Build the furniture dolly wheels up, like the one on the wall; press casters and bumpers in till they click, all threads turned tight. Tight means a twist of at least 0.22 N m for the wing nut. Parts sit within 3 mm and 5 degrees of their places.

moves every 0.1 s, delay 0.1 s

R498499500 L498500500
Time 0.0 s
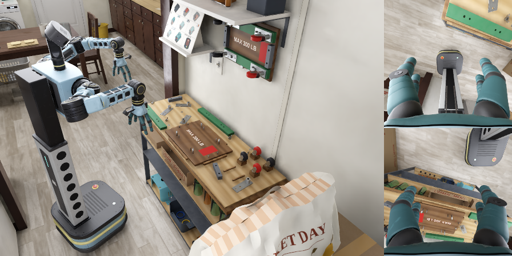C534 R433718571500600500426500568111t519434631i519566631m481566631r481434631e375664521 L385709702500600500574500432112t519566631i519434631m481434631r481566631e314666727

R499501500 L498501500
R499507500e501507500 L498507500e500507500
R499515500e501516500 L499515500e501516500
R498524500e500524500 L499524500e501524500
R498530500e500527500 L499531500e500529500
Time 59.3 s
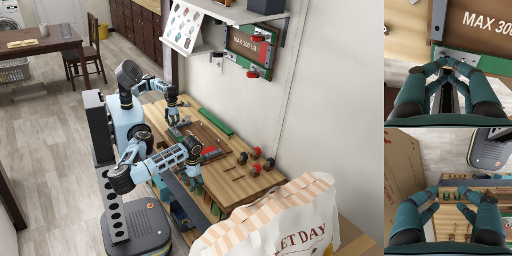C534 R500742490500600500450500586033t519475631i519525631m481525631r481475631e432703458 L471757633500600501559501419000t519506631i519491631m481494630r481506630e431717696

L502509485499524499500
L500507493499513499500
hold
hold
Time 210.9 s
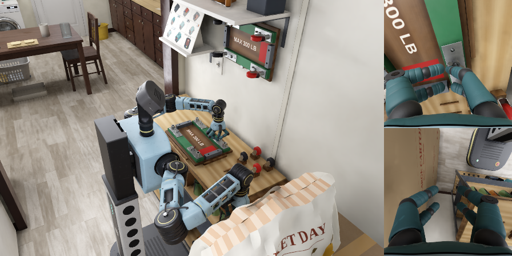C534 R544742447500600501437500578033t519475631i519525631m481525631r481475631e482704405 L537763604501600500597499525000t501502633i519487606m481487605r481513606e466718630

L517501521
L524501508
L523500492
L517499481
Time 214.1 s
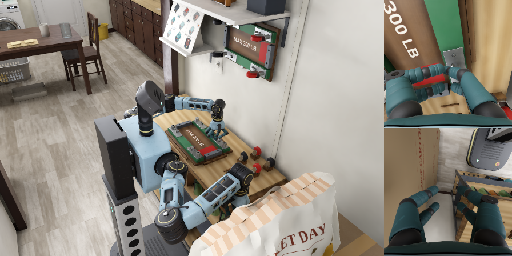C534 R544742448500600500437500578033t519475631i519525631m481525631r481475631e482704406 L536764606500600500597500526000t501496631i519487606m481487605r481513606e464718630

L500483499
L499483500t500501500
L496485507
L492488518
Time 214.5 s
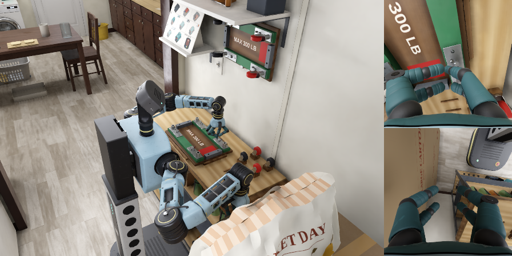C534 R544742448500600500437500578033t519475631i519525631m481525631r481475631e482704406 L537759605500600500597500525000t501500632i519487606m481487605r481513606e465716630

L486490536
L480493554
L475495567
L472498574
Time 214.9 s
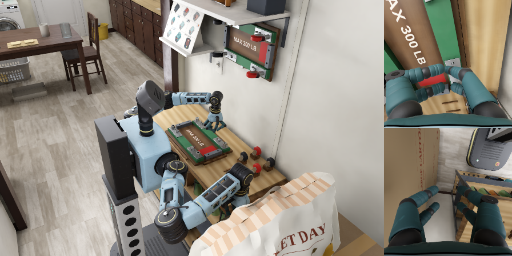C534 R544742448500600501437500578033t519475631i519525631m481525631r481475631e482704406 L533756617500600499597500525000t501500632i519487606m481487605r481513606e461715633

L472500574
L473501571
L477501561
L481501548
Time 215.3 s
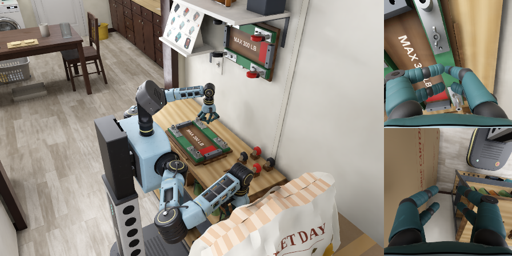C534 R544742448500600501437500578033t519475631i519525631m481525631r481475631e482704406 L525756640500600499597500525000t501500632i519487606m481487605r481513606e450715639

L487501532
hold
hold
hold
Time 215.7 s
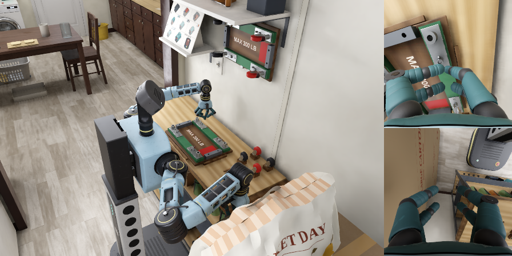C534 R544742448500600500437500578033t519475631i519525631m481525631r481475631e482704406 L521756651500600499597500525000t501500632i519487606m481487605r481513606e446714641

hold
L499506498501500500500
L498513497
L498519497
L498519497
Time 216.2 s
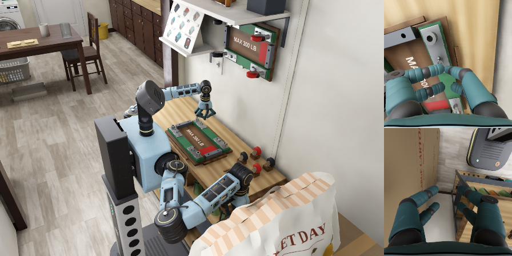C534 R544742448500600500437500578033t519475631i519525631m481525631r481475631e482704406 L521758651500600500597500525000t501500632i519487606m481487605r481513606e446715641

L495513491
L491507484
L484502483e484498505
L477500489
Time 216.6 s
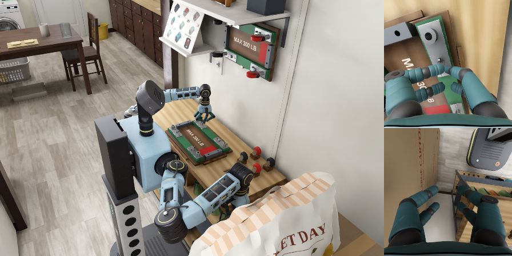C534 R544742448500600500437500578033t519475631i519525631m481525631r481475631e482704406 L520763648500600500597500525000t501500632i519487606m481487605r481513606e444717641

L475500501500500501500
L476500512
L486500522t500497499
L497501528t500496499
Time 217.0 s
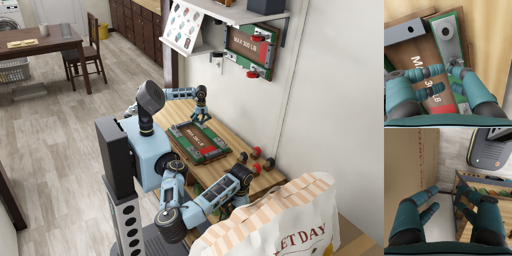C534 R544742447500600501437500578033t519475631i519525631m481525631r481475631e482704405 L514763646500600501597500525000t501503633i519487606m481487605r481513606e437716643

L510501525500500500500t500496499
L520502516
L524501501
L522500488t500503501
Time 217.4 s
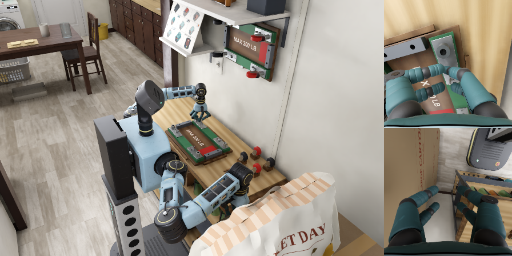C534 R544742448501600500437500578033t519475631i519525631m481525631r481475631e482704406 L514763654499600500597500525000t501496631i519487606m481487605r481513606e440716642

L512499478
L502499474t499505502
L488500476t498505502
L478500483
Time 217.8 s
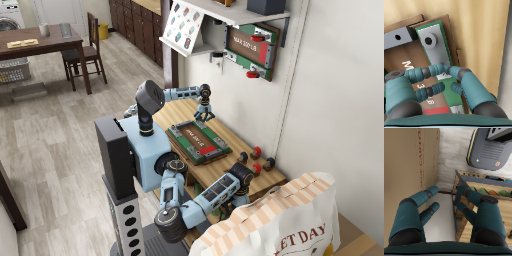C534 R544742448500600500437500578033t519475631i519525631m481525631r481475631e482704406 L520763650500600501597500525000t502499633i519487606m481487605r481513606e444716641

L473500497
L475500510t499497498
L484500521t500495498
L495501528t500495498
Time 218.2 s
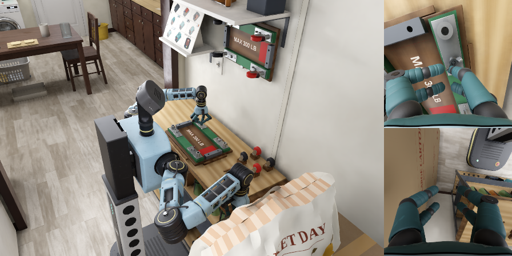C534 R544742447500600501437500578033t519475631i519525631m481525631r481475631e482704405 L514763646500600501597500525001t500505634i519487606m481487605r481513606e437717643

L508501526
L518501519t500499499
L524501504
L524500490
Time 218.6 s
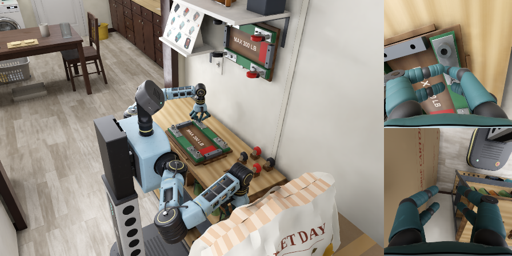C534 R544742448501600500437500578033t519475631i519525631m481525631r481475631e482704406 L514763654500600500597500525000t501497631i519487606m481487605r481513606e439716643

L515499479t499503501
L504499474
L490499476t498504501
L480500481t498503500
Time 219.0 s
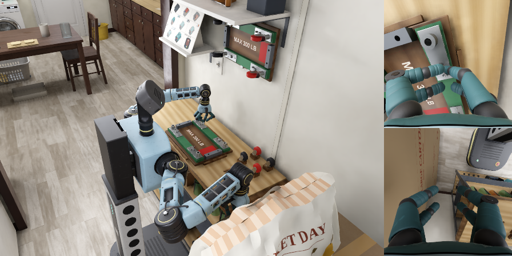C534 R544742448500600500437500578033t519475631i519525631m481525631r481475631e482704406 L520763650500600501597500525000t502499632i519487606m481487605r481513606e444716641

L474500494
L474500507t499498499
L482500519t499497499
L492501527
